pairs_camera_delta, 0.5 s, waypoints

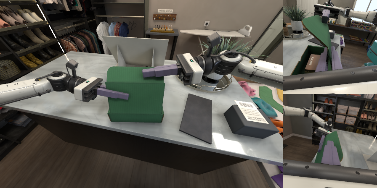R 17 -76 353, -98 10 15, 4 -70 72, 0. L -62 4 393, 98 20 7, -3 45 -89, 10. Base. Head 0 45. Camera 433, 0 -71 -70

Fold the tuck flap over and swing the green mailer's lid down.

R: position x=+6 y=+12 z=+95 rotation rx=-0.2 ry=+4.4 rz=-3.0 grip=+1 | L: position x=+2 y=-5 z=+26 rotation rx=-18.4 ry=+0.9 rz=+1.7 grip=-10 | base forward=+0 left=+0 turn_left=+0.0
